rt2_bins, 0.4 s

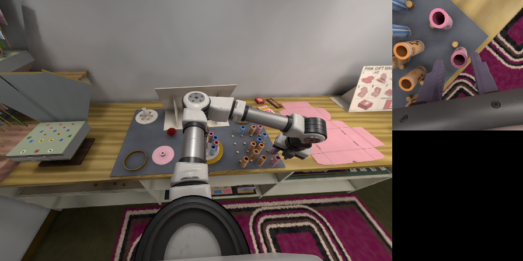R 544 -403 105, 21 -16 -97, -59 -81 0, 36. Base. Head -3 48. Camera 249 -4 616, 67 -4 -74, -5 -100 0

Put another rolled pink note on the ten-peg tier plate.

0 129 127 108 128 128 128 171 128 128 128 128 128
